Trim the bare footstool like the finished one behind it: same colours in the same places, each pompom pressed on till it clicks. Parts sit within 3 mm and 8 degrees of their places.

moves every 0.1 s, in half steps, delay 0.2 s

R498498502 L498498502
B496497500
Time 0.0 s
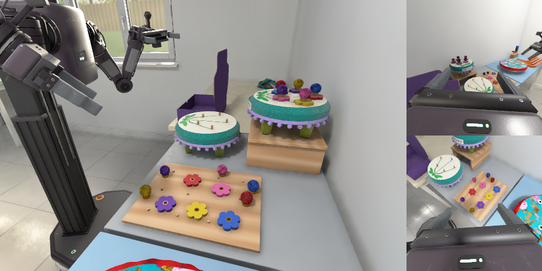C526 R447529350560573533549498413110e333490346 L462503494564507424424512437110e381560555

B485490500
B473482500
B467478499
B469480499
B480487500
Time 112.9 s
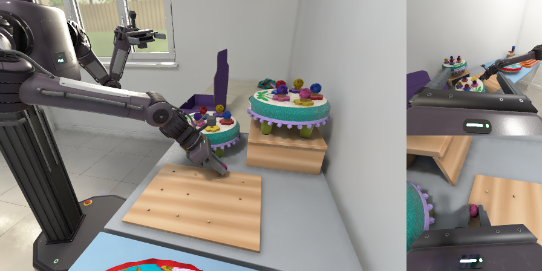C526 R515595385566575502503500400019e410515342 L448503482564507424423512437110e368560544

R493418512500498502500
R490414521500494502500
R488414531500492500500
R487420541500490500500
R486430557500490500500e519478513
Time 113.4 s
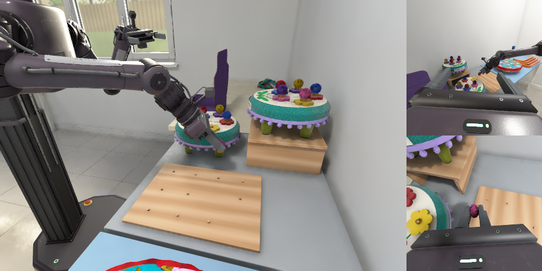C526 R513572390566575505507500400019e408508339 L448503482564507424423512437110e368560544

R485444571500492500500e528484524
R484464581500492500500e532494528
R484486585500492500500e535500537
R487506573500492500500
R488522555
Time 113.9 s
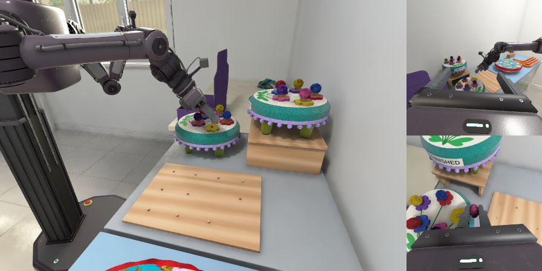C526 R510560407565575510515500401019e413505343 L448503483564507424423512437110e367560544

R492524531
R495520514
R498510504500498500500
R498502500500498500490
R496498498500500500490
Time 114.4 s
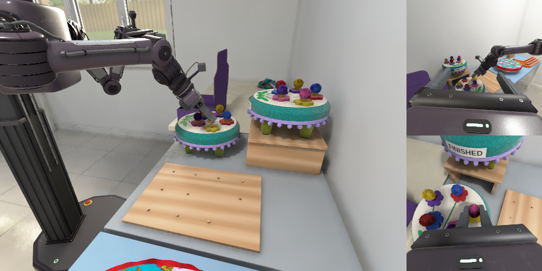C526 R508565418565575512518500402024e418507349 L448503483564507424423512437110e368560544

R496498500500500500490
hold
hold
hold
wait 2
R498502500
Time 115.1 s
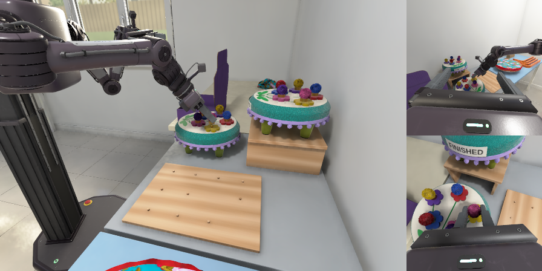C526 R508565418565575512518500402029e418507348 L448503483564507424423512437110e367560544

R498506500
R498506500
R498506500
R498508500
R498508500
R498510500
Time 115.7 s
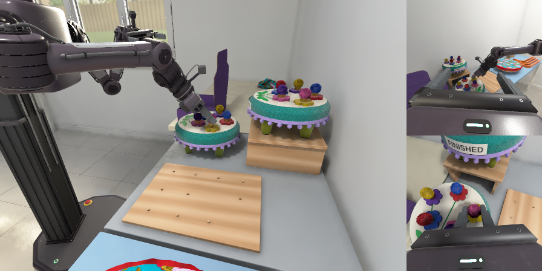C526 R508567418565575512518500402029e418508348 L448503483564507424423512437110e368560544

R498512500
R498512500
R498516500500500500500
R498512500
R498504500
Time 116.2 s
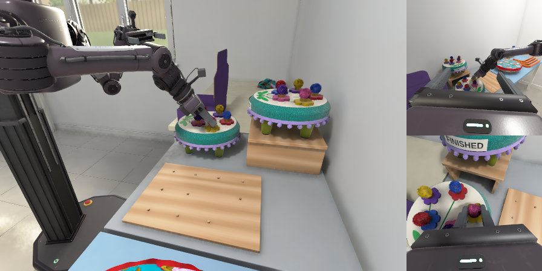C526 R508569418566574512518500402029e417509348 L448502483564507424423512437110e367560544

R498498500
R498494500
hold
hold
R498496500500500500513
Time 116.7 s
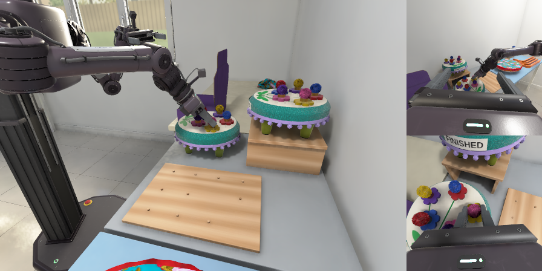C526 R508569418565575512518500402029e417509348 L448503483564507424423512437110e368560544

hold
hold
hold
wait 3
R498498500
hold
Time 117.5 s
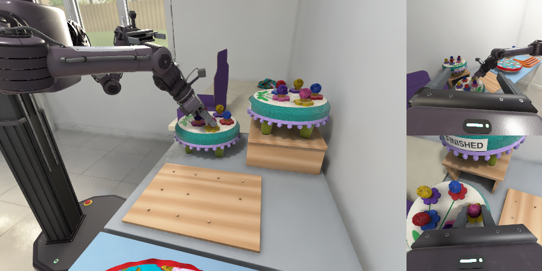C526 R508569418565575512518500402039e417509348 L448503483564507424423512437110e368560544

hold
hold
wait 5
R496500500
hold
hold
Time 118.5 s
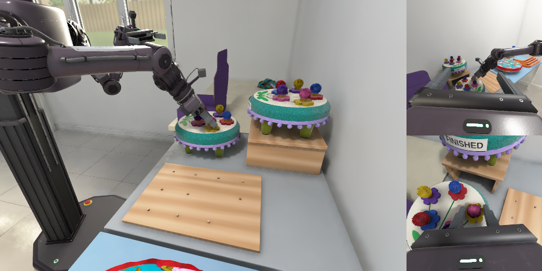C526 R508569418565575512518500402042e417509348 L448503483564507424423512437110e368560544

hold
R492480497
R486462497
R476448496
R464440495500500500533
R451440490
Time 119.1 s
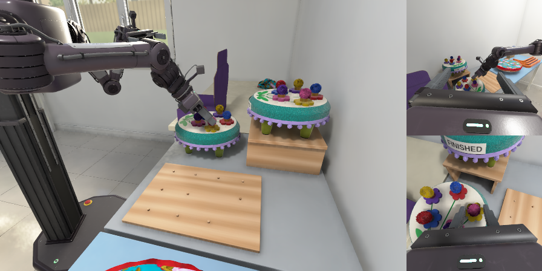C526 R507565417565575512518500402042e417507347 L448503483564507424423512437110e368560544

R443446490500500500538
R447456490
R457464491
R468474494
R480484499
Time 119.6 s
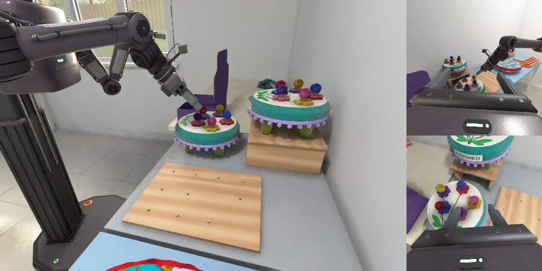C526 R494551415565575512518500402072e412502341 L448503483564507424423512437110e367560544

R490492499
R498496500
hold
hold
hold
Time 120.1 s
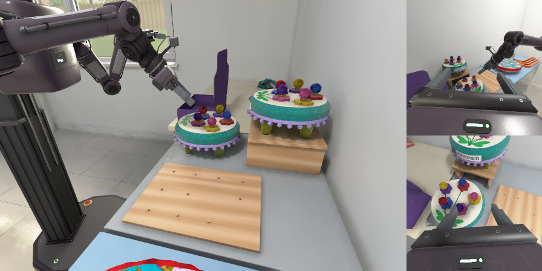C526 R489547414565575512518500402080e410501340 L448503483564507424423512437110e368560544

hold
hold
hold
hold
hold
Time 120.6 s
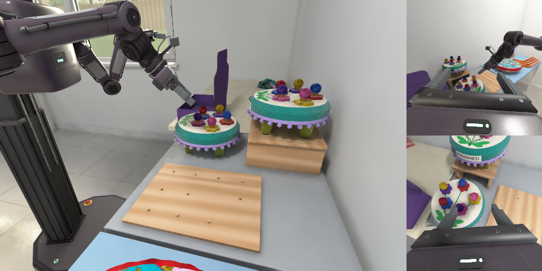C526 R489547414565575512518500402080e410501340 L448503483564507424423512437110e368560544

hold
hold
hold
hold
hold
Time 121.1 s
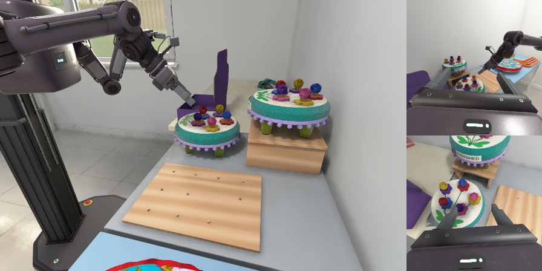C526 R490547414565575512518500402080e410501340 L448503483564507424423512437110e368560544

done
